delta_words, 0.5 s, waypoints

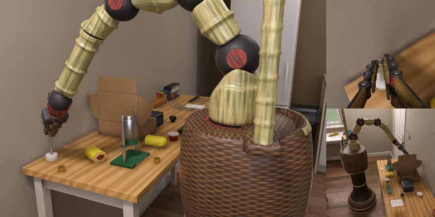R -490 437 1245, -43 64 63, 83 1 55, 12. Base. Camera 1432, 0 26 96, 100 1 0

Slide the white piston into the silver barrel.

R right 12 up 42 away 3 cw 3 close 12 B500500500
